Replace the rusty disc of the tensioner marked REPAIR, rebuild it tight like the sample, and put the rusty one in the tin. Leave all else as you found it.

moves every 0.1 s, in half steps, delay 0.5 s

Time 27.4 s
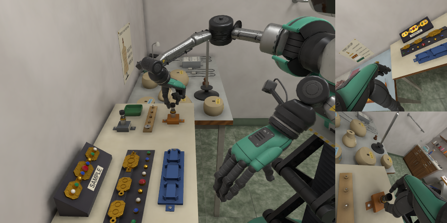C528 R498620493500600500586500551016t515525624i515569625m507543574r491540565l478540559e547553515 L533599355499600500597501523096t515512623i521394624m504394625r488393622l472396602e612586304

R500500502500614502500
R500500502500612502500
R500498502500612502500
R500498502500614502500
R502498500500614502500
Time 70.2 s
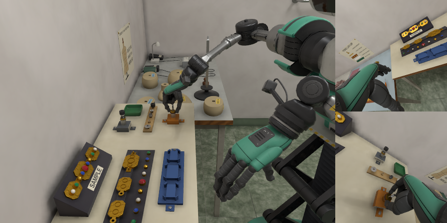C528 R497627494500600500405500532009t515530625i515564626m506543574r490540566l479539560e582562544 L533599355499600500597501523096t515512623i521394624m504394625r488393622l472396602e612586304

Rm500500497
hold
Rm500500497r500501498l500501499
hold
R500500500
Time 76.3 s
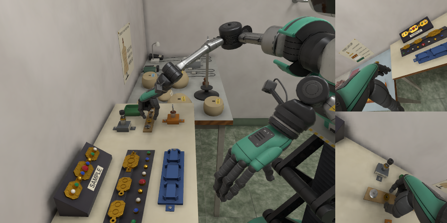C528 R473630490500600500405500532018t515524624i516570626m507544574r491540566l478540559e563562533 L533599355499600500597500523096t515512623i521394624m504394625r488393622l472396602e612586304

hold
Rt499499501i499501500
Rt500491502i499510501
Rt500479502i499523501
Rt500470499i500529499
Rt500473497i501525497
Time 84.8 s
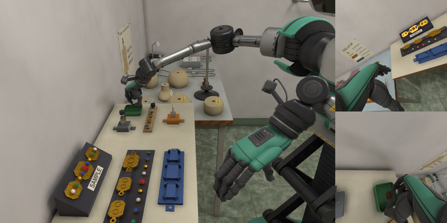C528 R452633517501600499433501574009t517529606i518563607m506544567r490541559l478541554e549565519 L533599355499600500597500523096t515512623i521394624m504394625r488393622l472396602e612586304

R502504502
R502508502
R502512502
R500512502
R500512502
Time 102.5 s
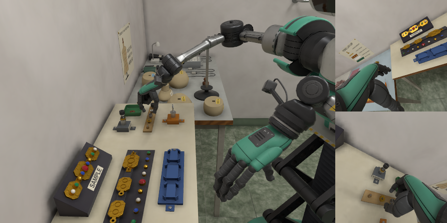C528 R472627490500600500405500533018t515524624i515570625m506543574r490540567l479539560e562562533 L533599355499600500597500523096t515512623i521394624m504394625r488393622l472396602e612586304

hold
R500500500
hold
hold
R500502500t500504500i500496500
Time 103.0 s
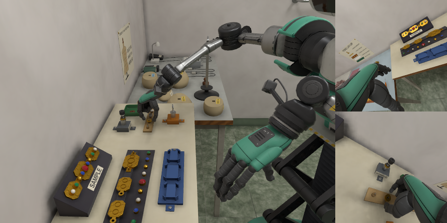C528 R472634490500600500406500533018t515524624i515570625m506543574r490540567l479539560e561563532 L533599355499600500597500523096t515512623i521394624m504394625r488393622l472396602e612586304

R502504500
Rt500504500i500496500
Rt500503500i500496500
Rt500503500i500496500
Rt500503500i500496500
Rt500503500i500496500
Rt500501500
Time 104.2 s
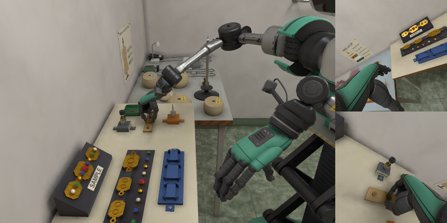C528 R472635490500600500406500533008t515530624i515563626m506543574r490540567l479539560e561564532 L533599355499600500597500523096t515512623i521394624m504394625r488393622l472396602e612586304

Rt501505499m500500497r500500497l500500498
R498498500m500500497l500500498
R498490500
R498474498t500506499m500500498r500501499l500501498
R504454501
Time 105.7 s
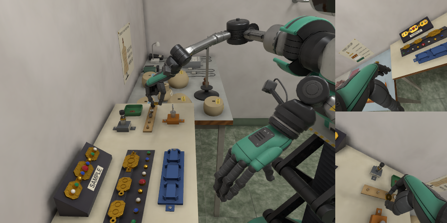C528 R484615492499600500406499533007t515530624i516561625m507544567r490541559l478541553e573560540 L533599355499600500597500523096t515512623i521394624m504394625r488393622l472396602e612586304

hold
R502502502
hold
hold
hold
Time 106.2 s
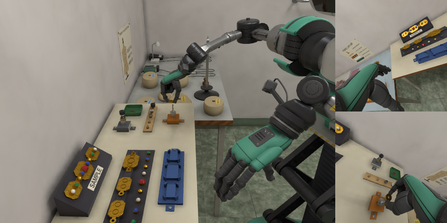C528 R497617494500600500406500533007t515530624i516561625m507544567r490541559l478541553e583562545 L533599355499600500597500523096t515512623i521394624m504394625r488393622l472396602e612586304

hold
R500502498
R502504498
R502508500
R500510500
R500510500
R500510500
R502510500
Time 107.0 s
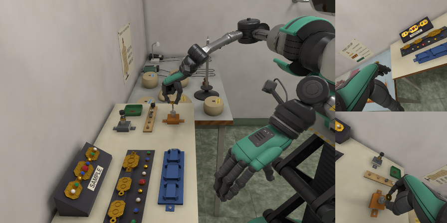C528 R497618494500600500406500533007t515530624i516561625m507544567r490541559l478541553e583562545 L533599355499600500597501523096t515512623i521394624m504394625r488393622l472396602e612586304

R500512500
R500512500
R500512500
R500510500
R500510500
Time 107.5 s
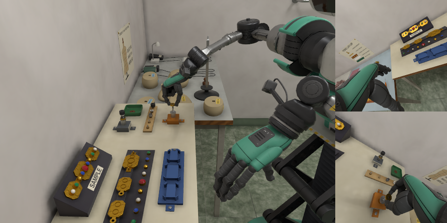C528 R497620494500600500406500533007t515530624i516561625m507544567r490541559l478541553e583562545 L533599355499600500597500523096t515512623i521394624m504394625r488393622l472396602e612586304

R500510500
R502512500
R502510500
R500510500
R500510500
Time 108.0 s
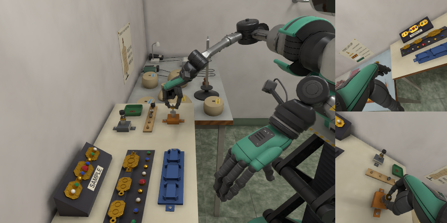C528 R497623494500600500405500533007t515530624i516561625m507544567r490541559l478541553e583562545 L533599355499600500597500523096t515512623i521394624m504394625r488393622l472396602e612586304

R500512500
hold
hold
hold
Rt500503499i500498499
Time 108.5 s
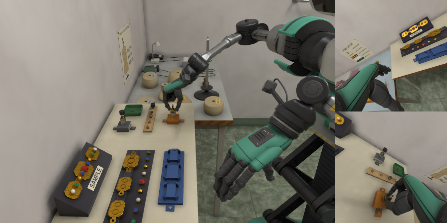C528 R497626494500600500406500533007t515530624i516561625m507544567r490541559l478541553e582562544 L533599355499600500597501523096t515512623i521394624m504394625r488393622l472396602e612586304

Rt500499500i500499500
Ri500501500
Rt500498500i500502500
Rt500498500i500503500
Rt500497500i500503500
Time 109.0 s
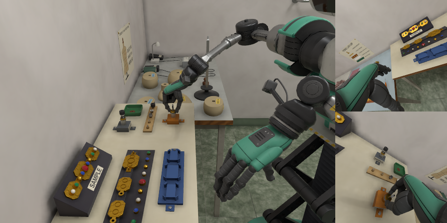C528 R497627494500600500406500533007t515530624i516561625m507544567r490541559l478541553e582563544 L533599355499600500597501523096t515512623i521394624m504394625r488393622l472396602e612586304

Ri500503500
hold
Rm500499503r500500502l500500502
Ri499501500m500500505r500500503l500500503
R500490500r500500504
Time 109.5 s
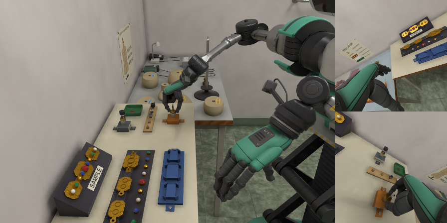C528 R497627494500600500406500533011t515528624i516564625m507544567r490541559l478541553e582563544 L533599355499600500597500523096t515512623i521394624m504394625r488393622l472396602e612586304

R500476500m499501504l500500503
R500460500i500501500
R500446500m500500502r500500502
R496444503m500500502l500500501
R486456504
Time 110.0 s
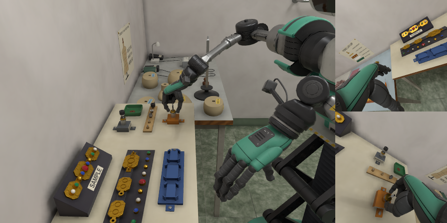C528 R497627494500600500406500533014t515526624i515567625m507543571r490541562l478541556e582563544 L533599355499600500597500523096t515512623i521394624m504394625r488393622l472396602e612586304

R471476507r500499501l500499501
R453490512r500499501l501499502
R440500516l501499501
R432506517e457494483
R432518517e456492479
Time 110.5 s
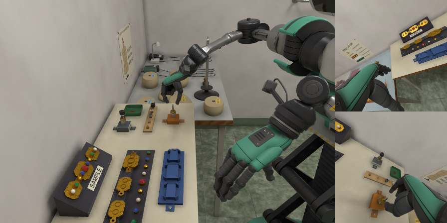C528 R496615495500600500406500533015t515526624i515568625m506543574r490541565l478540558e583561545 L533599355499600500597501523096t515512623i521394624m504394625r488393622l472396602e612586304

R434536519
R448560514
R461576510
R479572505
R490558504
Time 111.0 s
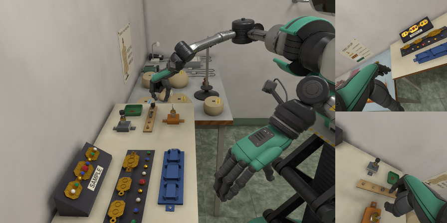C528 R481616498500600500405500533015t515526624i515568625m506543574r490540566l479539559e574560541 L533599355499600500597501523096t515512623i521394624m504394625r488393622l472396602e612586304

R498536502
R502516500
hold
R502500500
hold
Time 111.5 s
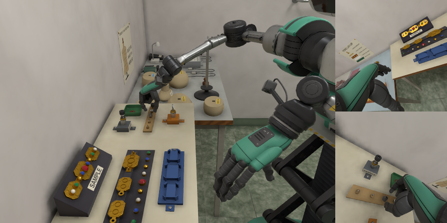C528 R472631501500600500406500533015t515526624i515569625m506543574r490540566l479539559e567562537 L533599355499600500597500523096t515512623i521394624m504394625r488393622l472396602e612586304

Rt500503500i500498500
R500502500t500505500i500496500
R500504500
Rt500504500i500496500
Rt500504500i500496500
Rt500504500i500496500
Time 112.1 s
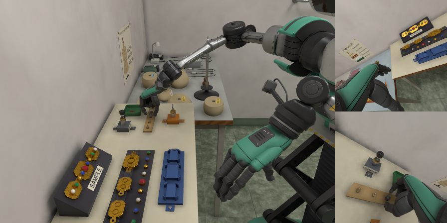C528 R473633501500600500406500533015t515526624i515568625m506543574r490540566l479539559e567563536 L533599355499600500597500523096t515512623i521394624m504394625r488393622l472396602e612586304

Rt500504500i500496500
Rt500499500i500495500
Rt500503499i500497499
Rt501508498i501493498m500500497r500500498l500500498
Rt501512496i501492497r500500497
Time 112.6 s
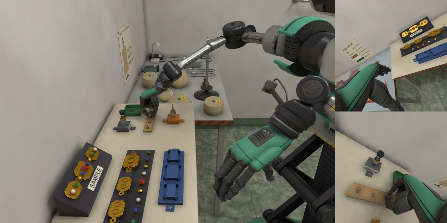C528 R472634501500600500406500533005t515533624i515562625m506544574r490540566l479539559e567563536 L533599355499600500597500523096t515512623i521394624m504394625r488393622l472396602e612586304

Rm500500497l501500497
Rt501511497i502491497m500500497r500500497
Rm500500497r500500497l501501498
Rm500500497l500500498
R502498500m500500497r499500497l500500498
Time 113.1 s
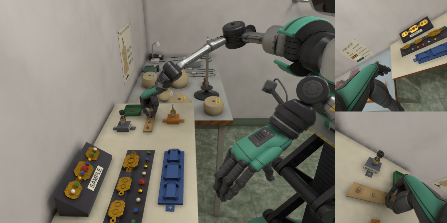C528 R472634501500600500406500533003t515534624i516560625m506544572r491540564l479539558e567563536 L533599355499600500597500523096t515512623i521394624m504394625r488393622l472396602e612586304

R504490499
R502474500m500500497r500501497l500501498
R508454499
R521434493i501490497m500500497r500501498l500501498
R545426489
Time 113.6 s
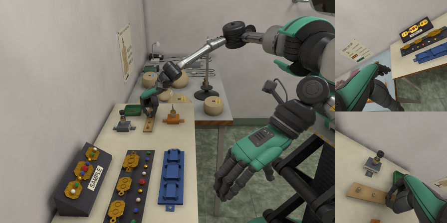C528 R473634501500600500406500533003t515534624i516561625m506544568r490540560l479540555e567563536 L533599355499600500597501523096t515512623i521394624m504394625r488393622l472396602e612586304

R566426481
R580444479m500501498r500501499l500501499
R585468476
R576494480
R558512485r499502499
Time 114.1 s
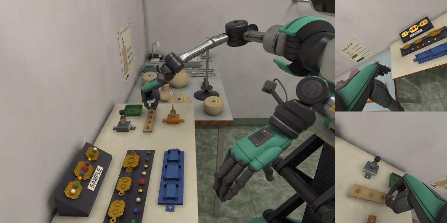C528 R477622500500600500406500533003t515535624i516561625m506544564r490541557l479541552e571561539 L533599355499600500597500523096t515512623i521394624m504394625r488393622l472396602e612586304

R537516490
hold
hold
hold
R500500500
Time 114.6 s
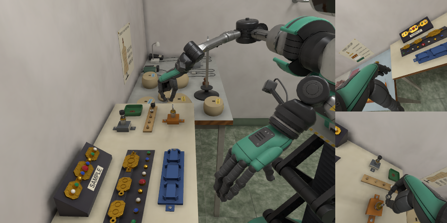C528 R495615495499600500406499533003t515535624i516561625m506545562r490542556l478542551e583561545 L533599355499600500597500523096t515512623i521394624m504394625r488393622l472396602e612586304

R500502500
R500504500
R500508500
R500510500
R500512500
R500510500
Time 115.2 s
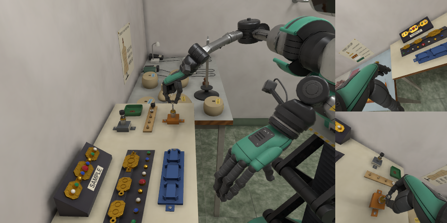C528 R497617494500600500406500533003t515535624i516561625m506545562r490543556l478542551e584562545 L533599355499600500597500523096t515512623i521394624m504394625r488393622l472396602e612586304

R500512500
R502512500
R502512500
R500510500
R500512502
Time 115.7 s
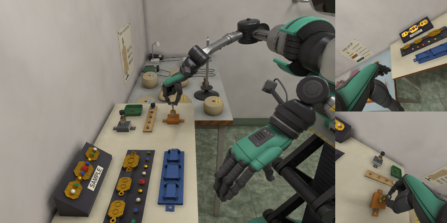C528 R497619494500600500405500533003t515535624i516561625m506545562r490543556l478542551e583562545 L533599355499600500597500523096t515512623i521394624m504394625r488393622l472396602e612586304

R500512500t502510497
R500512500
R500510500
R500510500
R500510500
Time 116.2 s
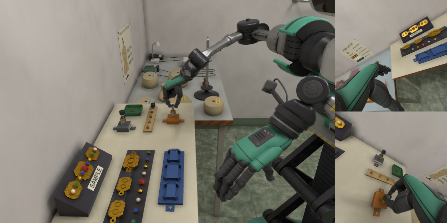C528 R497622494500600500406500533003t515535624i516561625m506545562r490543556l478542551e583562545 L533599355499600500597501523096t515512623i521394624m504394625r488393622l472396602e612586304

hold
hold
R502502500
hold
hold
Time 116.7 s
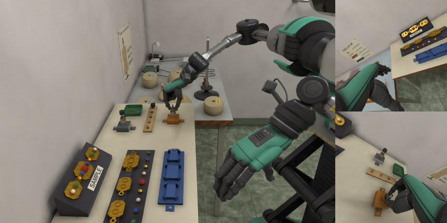C528 R497625494500600500406500533003t516535624i516561625m506545562r490543556l478542551e583562545 L533599355499600500597500523096t515512623i521394624m504394625r488393622l472396602e612586304

Rt501505499i501495499
Rt500499500i500499500
Ri500501500
Rt500498500i500501500
Rt500498500i500502500
Rt500497500i500503500
Rt500494500i499505500m500499504r500498504l501498502
Rt500496500i499505500m500499506l501498503
Ri499502500m500500507r500498507l501498506
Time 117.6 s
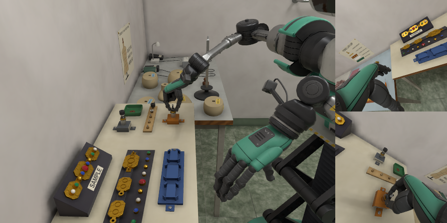C528 R498625494500600500406500533006t516533624i516562626m506545562r490543556l478542551e583562545 L533599355499600500597500523096t515512623i521394624m504394625r488393622l472396602e612586304

Rm500499507r500500504
Rr500500504
Rm500499504l500500502
R500494500r500500502l500500502
R500484500m500501502r500500502
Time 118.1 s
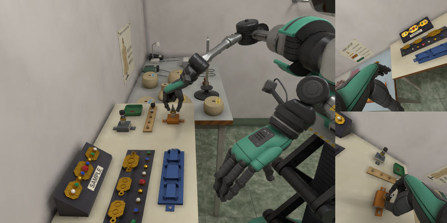C528 R498626494500600500406500533014t515527624i515568626m506544568r490541560l479540554e583563545 L533599355499600500597501523096t515512623i521394624m504394625r488393622l472396602e612586304

R500470500
R500458502r500499501
R495452505
R485452510
R471464521l500500501
